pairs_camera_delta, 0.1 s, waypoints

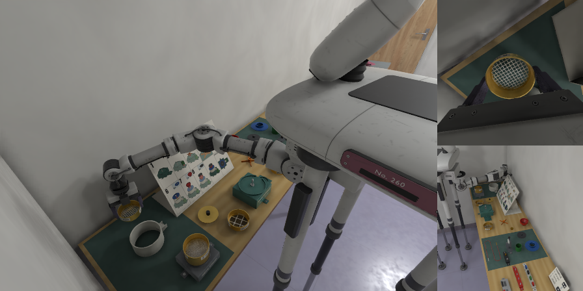R -380 274 927, 3 82 57, 85 -33 42, 91. Base. Camera 814, -4 -82 -57

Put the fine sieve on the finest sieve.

position x=+32 y=-39 z=-51 rotation rx=+0.1 ry=+7.5 rz=+5.1 grip=-10 | base forward=+0 left=+0 turn_left=+0.0
